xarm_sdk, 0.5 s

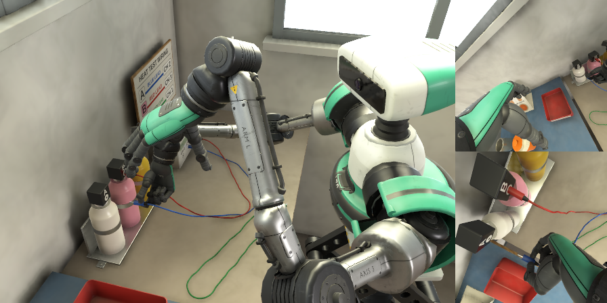R 614 -44 212, 38 81 -44, -9 -44 -89, 1, tips 18 35 106, 18 57 108, 7 45 62, -10 43 56, -22 42 51. L 461 205 568, 0 0 -100, -100 0 0, 96, tips 15 12 123, 21 -106 124, 4 -106 125, -13 -107 122, -28 -104 102. Base. Camera 338 723 989, 4 -80 -60, -100 -5 0
right.set_servo_cartesian([614.4, -44.4, 212.4, -116.1, -5.2, -22.4])
right.set_gripper_position(7)
right.move_thumb(17.7, 35.5, 105.6)
right.move_index(18.4, 57.3, 107.6)
right.move_middle(6.5, 45.3, 62.3)
right.move_ring(-10.1, 42.6, 56.1)
right.move_little(-21.8, 41.6, 50.9)
left.set_servo_cartesian([461.0, 204.7, 568.5, 179.8, 0.0, -90.0])
left.set_gripper_position(850)
left.move_thumb(15.1, 12.0, 123.1)
left.move_index(21.1, -105.7, 124.2)
left.move_middle(4.0, -106.2, 125.3)
left.move_ring(-12.5, -106.9, 121.5)
left.move_little(-28.1, -104.4, 102.2)
base.move(0.0, 0.0, 0.0)

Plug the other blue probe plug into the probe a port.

right.set_servo_cartesian([667.5, -53.9, 209.1, -115.8, -7.9, -25.1])
right.set_gripper_position(0)
right.move_thumb(18.9, 43.8, 101.8)
right.move_index(20.3, 49.1, 103.2)
right.move_middle(6.5, 45.2, 62.8)
right.move_ring(-10.2, 42.9, 56.0)
right.move_little(-21.4, 41.6, 50.9)
left.set_servo_cartesian([460.8, 204.6, 568.5, 179.8, 0.0, -90.0])
base.move(0.1, 0.0, 0.0)
